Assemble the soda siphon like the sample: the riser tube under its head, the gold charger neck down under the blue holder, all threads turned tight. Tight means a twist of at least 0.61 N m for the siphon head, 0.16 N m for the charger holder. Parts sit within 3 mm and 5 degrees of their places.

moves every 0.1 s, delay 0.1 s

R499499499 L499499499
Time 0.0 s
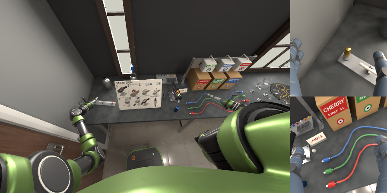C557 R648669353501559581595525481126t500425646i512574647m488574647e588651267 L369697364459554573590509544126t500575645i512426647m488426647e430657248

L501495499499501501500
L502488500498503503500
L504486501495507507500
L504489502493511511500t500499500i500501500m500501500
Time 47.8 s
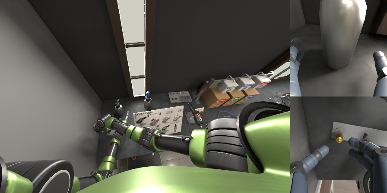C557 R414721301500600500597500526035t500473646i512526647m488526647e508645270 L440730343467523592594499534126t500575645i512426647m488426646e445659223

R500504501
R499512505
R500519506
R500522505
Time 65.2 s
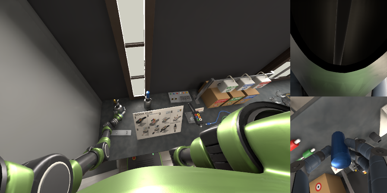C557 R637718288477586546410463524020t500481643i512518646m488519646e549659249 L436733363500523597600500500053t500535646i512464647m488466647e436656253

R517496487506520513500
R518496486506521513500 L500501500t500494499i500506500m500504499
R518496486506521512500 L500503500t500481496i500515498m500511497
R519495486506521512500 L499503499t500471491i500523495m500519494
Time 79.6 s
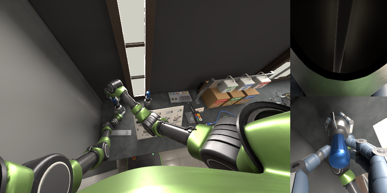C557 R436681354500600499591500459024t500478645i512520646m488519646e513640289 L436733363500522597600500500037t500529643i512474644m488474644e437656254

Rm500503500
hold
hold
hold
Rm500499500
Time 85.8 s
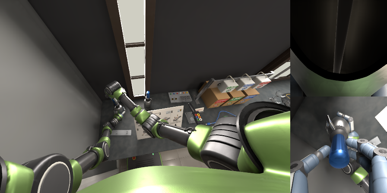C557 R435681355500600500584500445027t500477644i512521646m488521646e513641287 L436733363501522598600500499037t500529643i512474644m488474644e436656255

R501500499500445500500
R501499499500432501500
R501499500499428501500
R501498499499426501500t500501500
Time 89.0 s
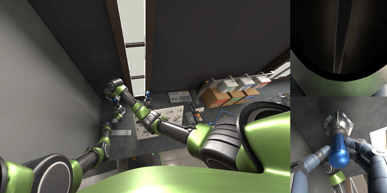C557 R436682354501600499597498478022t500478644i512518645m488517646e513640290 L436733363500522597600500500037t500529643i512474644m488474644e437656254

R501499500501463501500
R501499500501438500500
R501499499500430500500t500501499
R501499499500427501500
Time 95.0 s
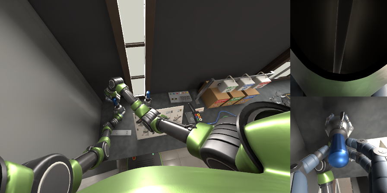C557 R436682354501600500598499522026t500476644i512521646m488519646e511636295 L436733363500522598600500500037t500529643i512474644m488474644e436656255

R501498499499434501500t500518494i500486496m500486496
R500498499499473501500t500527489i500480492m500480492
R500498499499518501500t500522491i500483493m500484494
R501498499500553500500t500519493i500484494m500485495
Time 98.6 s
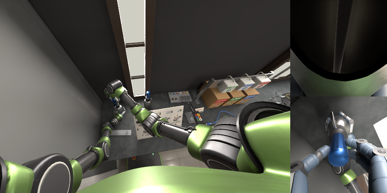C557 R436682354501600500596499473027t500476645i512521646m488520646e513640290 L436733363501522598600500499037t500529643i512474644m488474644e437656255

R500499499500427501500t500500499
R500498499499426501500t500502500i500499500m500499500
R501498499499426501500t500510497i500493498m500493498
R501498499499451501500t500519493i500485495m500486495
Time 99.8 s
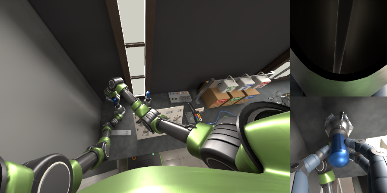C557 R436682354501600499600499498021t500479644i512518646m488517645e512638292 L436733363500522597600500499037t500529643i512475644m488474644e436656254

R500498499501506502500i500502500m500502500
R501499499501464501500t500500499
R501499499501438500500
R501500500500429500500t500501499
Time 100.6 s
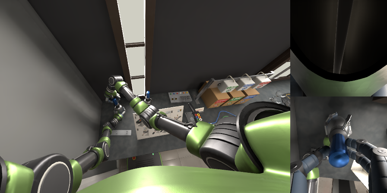C557 R436682354501600501586499551026t500477644i512520646m488520646e508632299 L436733363500522598600500500037t500529643i512474644m488474644e436656254

R501498499499495501500t500524490i500480492m500482493
R501498499500537501500t500521491i500481493
R501498499500562500500t500518493i500484494m500485495
R502498499500571501500t500516494i500485495m500486496
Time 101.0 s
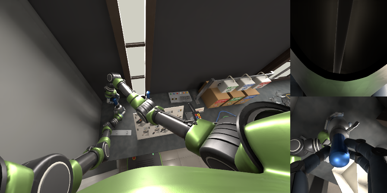C557 R436682354501600500571499571020t500480643i512518646m488517645e506627302 L437733363501522598600500499037t500529643i512474644m488474644e437656254

R501498499500574501500t500515495i500487496m500488496
R501498499501574501500t500514495i500488496
R500499499501574501500t500513496m500490497
R500498500501561501500t500511496i500490497m500491497
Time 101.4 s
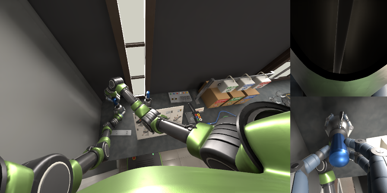C557 R436682354501600499600499498021t500479644i512518646m488517646e512638292 L436733363500522598600500499037t500529643i512475644m488474644e436656254

R500498500501539502500t500510497i500491497m500492497
R500498500501519501500i500492497
Rt500509498m500493498
Ri500493498m500494498
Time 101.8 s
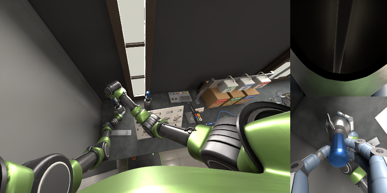C557 R436682354499600499585500447021t500479644i512518646m488517646e513642287 L436733363501522598600500499037t500529643i512474644m488474644e437656254

R501498500501500500500t500508497
R501499500501496500500t500506498i500495499m500496499
R501499499500477500500t500502499i500498499m500498499
R502499499500455500500t500499500i500501500m500501500
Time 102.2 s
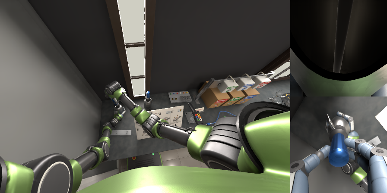C557 R435682354500600500584500446022t500479644i512518646m488518646e513642287 L436733363501522598600500499037t500529643i512474644m488474644e436656254

R502499499500437500500t500498500i500502500m500502500
R501499499500429500500t500497500i500502500m500503500
R500499499500426501500
R501499499499426501500t500499501i500499500m500500501
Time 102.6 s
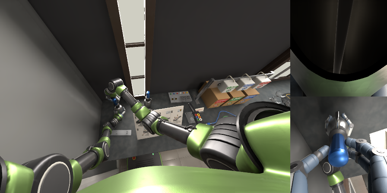C557 R436682354501600500600499501027t500476645i512520647m488519646e512638292 L436733363500522598600500500037t500529643i512474644m488474644e436656255

R501498499499426501500t500508498i500493498m500493498
R501498499499434501500t500518494i500485495m500486495
R500498499499473501500t500524490i500480493m500481493
R500498499499517501500t500518493i500484494m500487495
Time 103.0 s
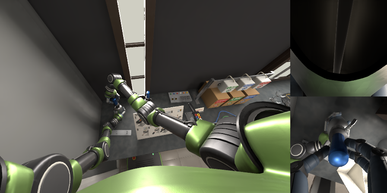C557 R436682354501600501567499574022t500478644i512518646m488517645e505627302 L436733363501522598600500499037t500529643i512474644m488474644e437656254

R501498499500553501500t500512496i500488496m500491497
R501498499500568500500t500509498i500491497m500493498
R501498499500573501500t500508498
R500498500500573501500t500506498i500494498m500495499
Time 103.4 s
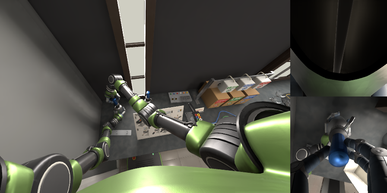C557 R436682354501600500588499547021t500479644i512518646m488517645e509632298 L436733363501522597600500499037t500529643i512474644m488474644e437656254

R500498500501573501500t500503499i500498499m500498499
R500498500501566501500t500500499i500501500m500501500
R500498499501528501500t500499500i500502500m500502500
R501499499500483501500t500499500i500502500m500502500
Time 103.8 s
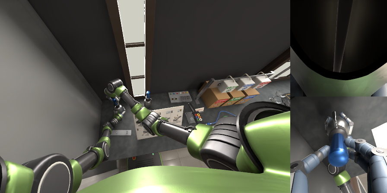C557 R436682354501600499595499468024t500477644i512518646m488517646e513640289 L436733363501522597600500499037t500529643i512475644m488474644e436656254

R501499499500448500500t500499500
R502500499500432500500
R500499499500427501500
R501499499499426501500t500497501i500498501m500499501
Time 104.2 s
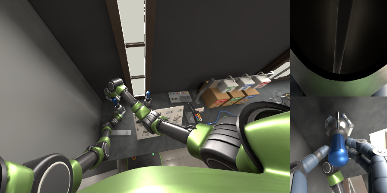C557 R436682354501600500600499501027t500475644i512520646m488519646e512638292 L436733363501522598600500499037t500529643i512474644m488474644e436656255

R500498499499426501500t500508498i500493498m500494499
R501498499499434501500t500520493i500485495m500486495
R500498498499472501500t500528487i500479490m500479491
R500498499499517501500t500524490i500481492m500482492
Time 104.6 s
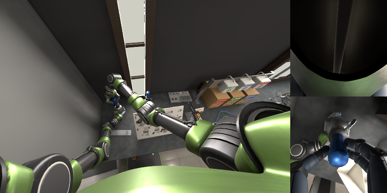C557 R436682354501600501567499574022t500478644i512518646m488517646e505626302 L436733363501522598600500499037t500529643i512474644m488474644e437656254

R501498499500553501500t500522491m500482493
R502497499500568501500t500520492i500482493
R501497499500573501500m500483494
R500498499500573501500t500515495i500487496m500488496
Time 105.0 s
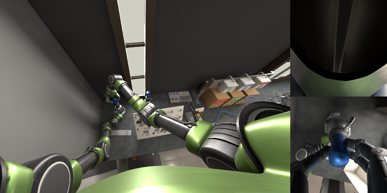C557 R436682354501600500588499547020t500479643i512517645m488516645e509632298 L436733363501522597600500499037t500529643i512474644m488474644e437656254

R500498499501574501500t500505499i500496499m500496499
R500498499501566501500t500499500i500501500m500501500
R500498500501528501500t500498500i500502500m500502500
R500498500501483501500
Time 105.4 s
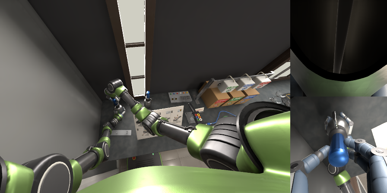C557 R436682354501600499595499468023t500477644i512518646m488517646e513640289 L436733363501522598600500499037t500529643i512474644m488474644e437656254

R501499500501448501500m500501499
R502499499500432501500i500500499
R501499499500427501500
R501499499499426501500t500497501i500501501m500502501
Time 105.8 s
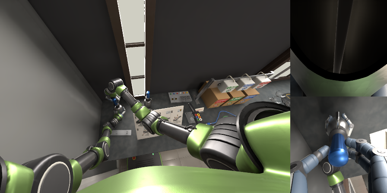C557 R436682354501600500600499501026t500476644i512520646m488519645e512638292 L436733363501522598600500499037t500529643i512474644m488474644e436656255

R500499499499426501500t500508498i500494499m500494499
R500498499499434501500t500519493i500485495m500486495
R500498499499473501500t500527488i500478491m500479492
R501498499500517501500i500480492m500482493
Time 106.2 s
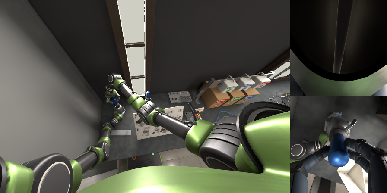C557 R436682354501600500567499574022t500478644i512518646m488517645e505626302 L436733363501522598600500499037t500529643i512474644m488474644e437656254

R501498499500552500500t500523490i500480492m500481493
R502497499500568500500t500522491m500482493
R501497499500573501500
R500498499500574501500t500521492i500482493m500483493
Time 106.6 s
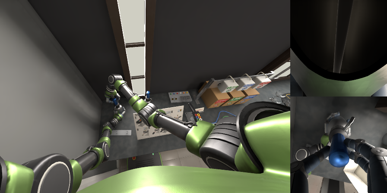C557 R436682354501600500588499548020t500479643i512517645m488516645e509632298 L436733363501522597600500499037t500529643i512474644m488474644e437656254

R500498499501574501500t500520492m500484494
R500497499501570501500i500483494
R500497500502551502500t500520492m500485494
Rt500519493i500484494
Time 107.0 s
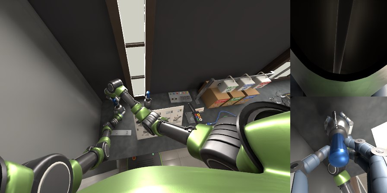C557 R436682354501600499595498468020t500479643i512517646m488516645e513640289 L436733363501522598600500499037t500529643i512475644m488474644e437656254

hold
Rt500518493i500485494m500486495
hold
hold
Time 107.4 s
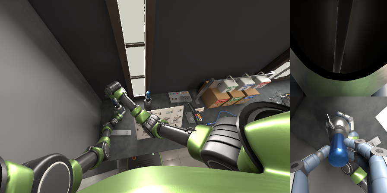C557 R436682354500600500584500446021t500479644i512517646m488516645e513642287 L436733363501522598600500499037t500529643i512474644m488474644e437656254

Rt500517494m500487495
Ri500486495
R501496499500500500500
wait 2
Rt500516494m500488495
hold
Rt500515495i500487495m500488496
hold
Rt500508498i500493498m500494498
R502496499500498500500t500500499i500499500m500500499
R502497499500486500500t500499500i500501500m500501500
R502497499500466500500t500498500i500503500m500502500
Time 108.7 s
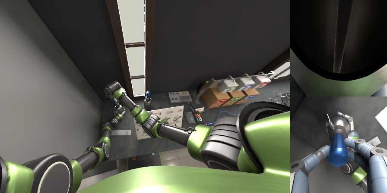C557 R436682354500600500584500446023t500478645i512518647m488517646e513642287 L436733363501522597600500499037t500529643i512474644m488474644e437656254

R502499499500449500500m500502500
R501500499500439500500
R501500499500448501500t500499501i500499500
Rt500510497i500491497m500492498
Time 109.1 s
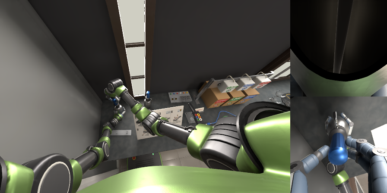C557 R436681354501600500599499489027t500476645i512521647m488520646e512639291 L436733363501522598600500499037t500529643i512474644m488474644e436656255

R501499499500488501500t500521493i500482494m500484495
R501499499t500527488i500477491m500479492
R501499499500507500500
R501499500500517500500t500526488i500477491m500480492
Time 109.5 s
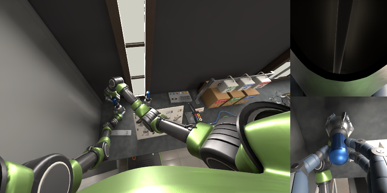C557 R436681354500600500599500516021t500479644i512518646m488516645e512637294 L436733363501522598600500499037t500529643i512474644m488474644e437656254

R501499500500529500500
R501499500500539500500
R501499500500536501500
R501499500500525501500
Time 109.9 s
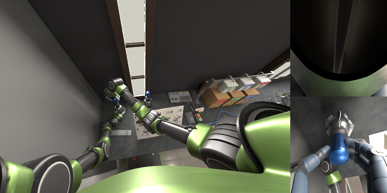C557 R436681354501600500600499490021t500479644i512518646m488516645e512639291 L436733363501522598600500499037t500529643i512474644m488474644e437656254

hold
hold
hold
hold
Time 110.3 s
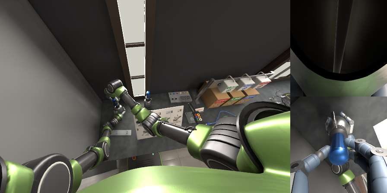C557 R436681354500600500595500469021t500479644i512518646m488516645e513640289 L436733363501522598600500499037t500529643i512474644m488474644e436656255

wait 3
R502500499
hold
hold
R501500500500514500500t500519492i500483493m500485494
R501500500500523500500t500507498i500494498m500495498
R501500499500504500500t500499500i500501500m500501500
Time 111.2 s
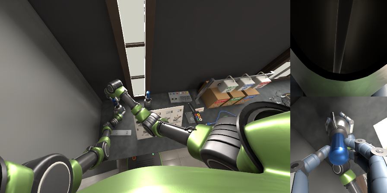C557 R436681354500600500593500463021t500479644i512518646m488516645e513641289 L436733363501522598600500499037t500529643i512474644m488474644e436656255

R502500499500471500500t500498500i500502500m500502500
R502500499500443500500t500498500i500503500m500502500
R502500500500431501500
R500499499500427501500i500501500
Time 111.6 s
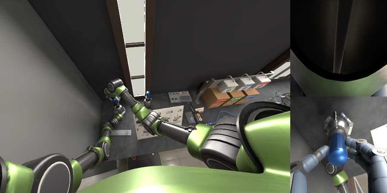C557 R436682354501600500600499491027t500475644i512520646m488519646e513640290 L436733363501522598600500499037t500529643i512474644m488474644e436656255

R500499499499427502500t500498501i500498500m500500501
R500498499499426501500t500505499i500495499m500497500
R501498499499434501500t500515495i500488496m500489496
R500498499499472501500t500525490i500481493m500481493
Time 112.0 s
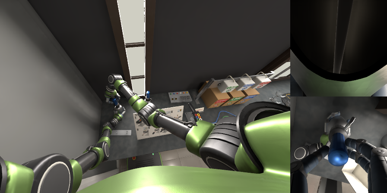C557 R436682354501600500574499567025t500476644i512519646m488518646e507630300 L436733363501522598600500499037t500529643i512474644m488474644e436656254

R500498499500517501500t500525489i500479491m500481492
R501498499500553501500t500523490i500478492
R502498499500568501500t500521491i500479492m500482493
R501498499500573501500i500480493m500483494
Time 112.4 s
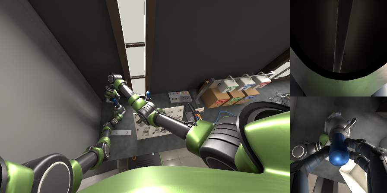C557 R436682354501600500583499556020t500479643i512518646m488516645e507629300 L436733363501522597600500499037t500529643i512474644m488474644e437656254

R500498499500574501500t500520492i500481492m500484494
R500498500500574501500t500519492i500481492m500487495
R500498500501570501500t500518493i500483493m500491496
R500498501501551501500t500516494i500480492m500500501
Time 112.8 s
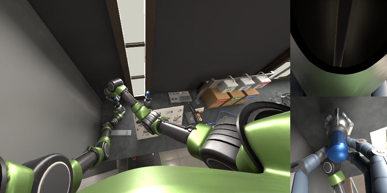C557 R436682354501600499597499478015t500481643i512520646m488506642e512639291 L436733364501523597600501499037t500529643i512475644m488474644e436656255

R500498500501529501500t500513495i500484494m500507503
Rt500508498i500485495m500502501
Rt500506499i500488496m500501500
Rt500504499i500487496m500501500
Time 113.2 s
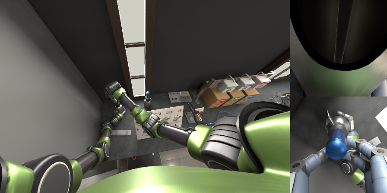C557 R435681354500600500584500446015t500482643i512519646m488508643e513641287 L436733364501523597600501499037t500529643i512475644m488474644e437656254

Ri500488496
R502500499500488500500t500503499i500494498m500501500
R502500499500466500500t500501500i500501500m500499500
R503500499500444499500t500499500i500502500m500501500
R502499500500431500500t500498500i500503500m500502500
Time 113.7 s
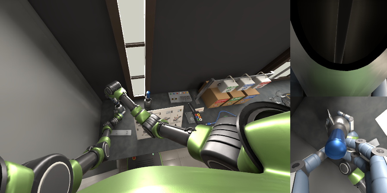C557 R435681354500600500589500455017t500480644i512519646m488509643e513641288 L436733364500523597600501499037t500529643i512475644m488474644e437656254

R501499500499426500500t500497500i500502500m500504500
R500499499499425501500
R500499499498425501500t500502500i500496499m500503502
R500498498498425501500t500512497i500488497m500495500
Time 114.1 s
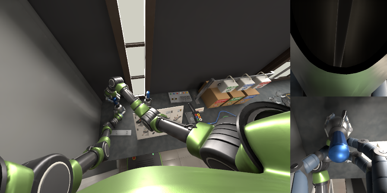C557 R436682354502600501595498530023t500477644i512523647m488512643e510635296 L436733364500522597600500500037t500529643i512475644m488474644e436656255

R500497498498449501500t500522491i500480493m500487496
R500497497498493502500t500524489i500478491m500484493
R500498497499535502500t500518492i500479492m500490496
R501498498499561501500t500513495i500481494m500499501
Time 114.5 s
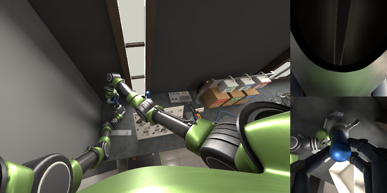C557 R436682354501600501562499578012t500484642i512523647m488504641e505625303 L436733363501522597600499499037t500529643i512475644m488474644e437656254

R501498498500570501500t500508498i500484496m500509505
R500498499500573501500t500502500i500487496m500506503
R500498499500573501500t500497502i500492498m500507503
R500498500500574501500t500495502i500496499m500504502 Lm500517496
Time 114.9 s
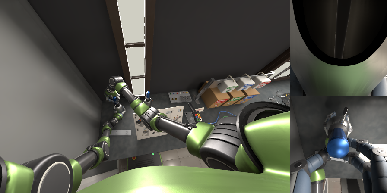C557 R436682354501600500598499518009t500486642i512519646m488506643e511636294 L436733364501523597600500499037t500528643i512475644m488475644e436656255

R499499500501561502500t500497502i500499501
R499499500501539502500t500496502i500503502m500510502
R500500500501518501500t500496502
Rt500495502
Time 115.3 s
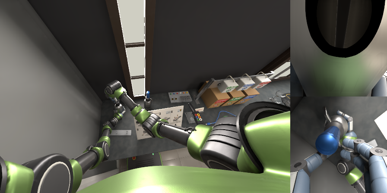C557 R435681354499600500587500450013t500483644i512516646m488511645e513641287 L436733364501523597600500499036t500528643i512475644m488475644e436656255

hold
Ri500501500
R502500500500496499500t500492501i500504500m500504500
R502500499500477499500t500490500i500507500m500506500
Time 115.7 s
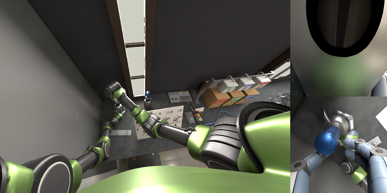C557 R435681354499600501584501445021t500480646i512518647m488518647e513642286 L436733364501523597600500499036t500528643i512475644m488475644e436656255

R502500499499454499500t500491500i500506500
R502500498499437499500t500497500
R501500499499429500500t500502500
R500499499499427501500
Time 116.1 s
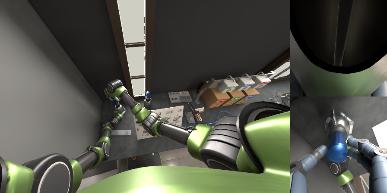C557 R436681354501600500598499481036t500471646i512524647m488524647e513640290 L436733363501522598600500499037t500528643i512475644m488474644e436656255

R500499499499426502500t500505499i500496500m500496500
R500498498499426502500t500506499i500495500m500495500
R501498498499434501500t500506500i500499500m500495500
R500498498499472501500t500502499i500497499m500499499
